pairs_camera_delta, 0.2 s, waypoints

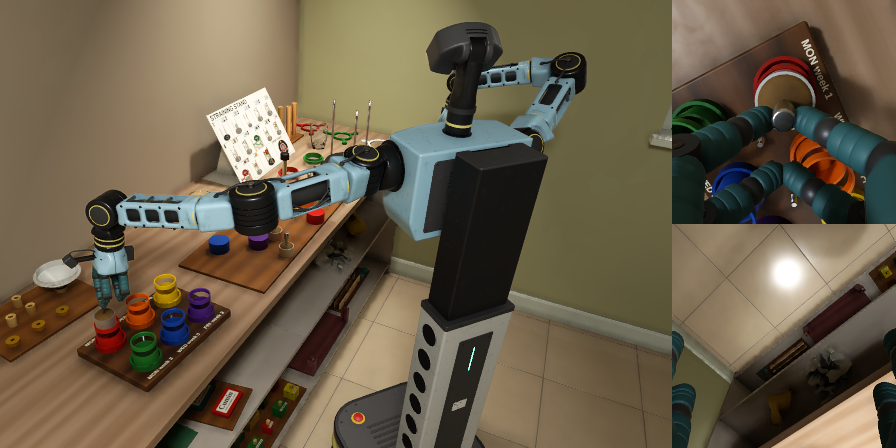R 361 -246 1699, -6 86 51, -90 18 -40, 112, tips 19 -66 131, 19 66 131, -19 66 131, -19 -66 131. L -505 165 1170, -17 89 43, -58 -44 68, 8, tips 19 12 130, 19 -12 130, -19 -6 128, -19 5 128. Base. Camera 927, 6 -86 -51

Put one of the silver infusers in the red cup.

R: position x=+0 y=+0 z=+0 rotation rx=+0.0 ry=+0.0 rz=+0.1 | L: position x=-2 y=+28 z=+17 rotation rx=+0.0 ry=+0.0 rz=+0.0 grip=-8 thumb thumb_x=+0 thumb_y=-11 thumb_z=-5 index index_x=+0 index_y=+18 index_z=-9 middle middle_x=+0 middle_y=+11 middle_z=-5 ring ring_x=+0 ring_y=-10 ring_z=-5 | base forward=+0 left=+0 turn_left=+0.0
